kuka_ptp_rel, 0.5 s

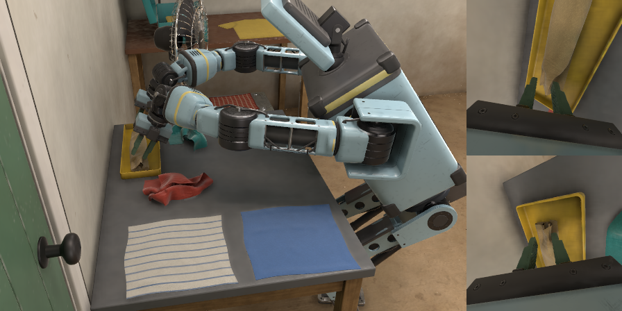R joints 128 20 -94 56 -99 61 -64, 781 -167 807, 48 10 -87, -85 -18 -50, 28. L joints 130 0 -98 52 69 -74 -21, 741 29 814, 50 12 -86, -84 -18 -52, 28. Torso joints 253. Base. Camera 382 1228 1554, 4 -85 -53, -100 -4 -2

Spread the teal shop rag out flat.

R: PTP_REL {A1 5.57, A2 2.29, A3 -0.68, A4 4.72, A5 4.71, A6 8.24, A7 1.16}
R: GRIP(30.6)
L: PTP_REL {A1 3.73, A2 1.74, A3 4.13, A4 4.42, A5 4.72, A6 -7.28, A7 -0.12}
L: GRIP(32.7)
